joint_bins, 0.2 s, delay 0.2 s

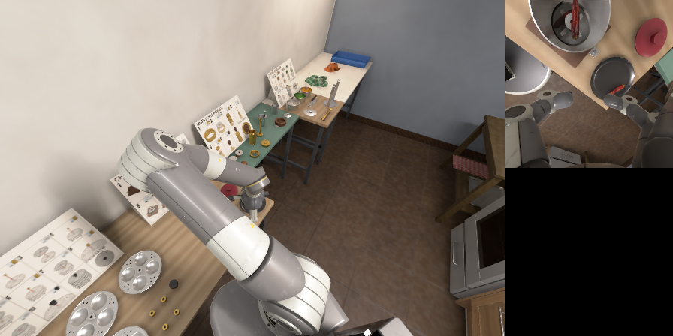R joints -36 56 -54 132 -68 -47 117, 478 -100 131, 19 -3 -98, 93 -33 19, 47, tips 0 -36 158, 30 125 157, 0 34 160, -30 124 157. Torso joints 927. Base. Camera 11 122 975, 61 -30 -74, -44 -90 0

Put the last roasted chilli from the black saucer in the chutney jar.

146 144 131 93 96 119 169 78 128 128 128 128 128 128 128 128 128 128 128 128 129 128 128 128
